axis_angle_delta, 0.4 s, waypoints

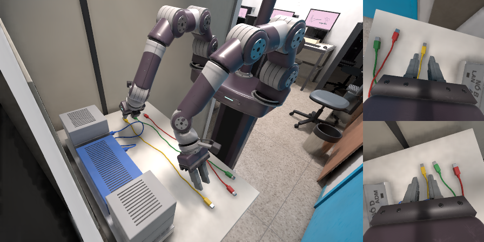R 480 -232 871, -4 -57 -82, -100 8 -1, 26. L 466 235 874, -4 54 -84, 100 6 0, 26. Base. Camera 773 397 1377, -57 -54 -61, -74 66 11

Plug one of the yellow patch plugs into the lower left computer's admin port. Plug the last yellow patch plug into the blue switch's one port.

right position: -0.2 -3.9 -5.2; rotation: -0.06 0.04 1.00 6.1
left position: -0.2 3.5 -5.5; rotation: 0.07 -0.01 -1.00 2.5
base: 0.0 0.0 0.0
